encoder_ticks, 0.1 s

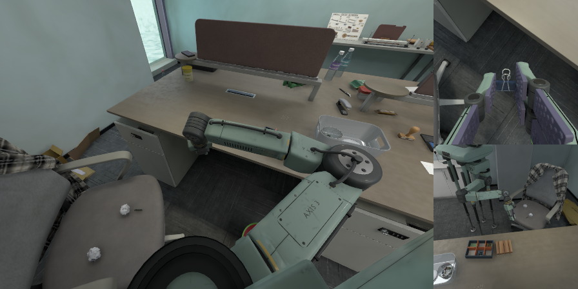R joints 82 94 -87 131 70 -78 -118, 683 -130 833, 45 -12 -89, -18 -98 5, 22. Torso joints 605. Base. Camera 231 -29 1336, 65 -25 -72, -36 -93 0
2978,3122,1056,3538,2843,1161,701,22,605,0,0,2048

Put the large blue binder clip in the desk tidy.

3042,3142,1082,3508,2886,1159,687,0,602,0,0,2048
